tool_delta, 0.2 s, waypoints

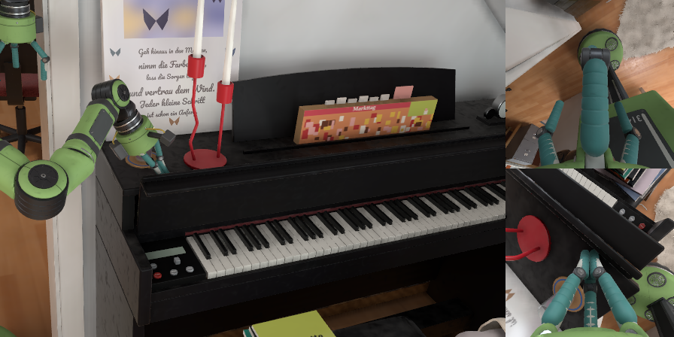R -126 715 1238, 50 85 14, 5 13 -99, 2. L -478 553 1337, 0 100 0, 43 0 -90, 102. Camera 1667, 6 48 88, 99 -12 0

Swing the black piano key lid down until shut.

R514578538498501500498 L500503500500500500500
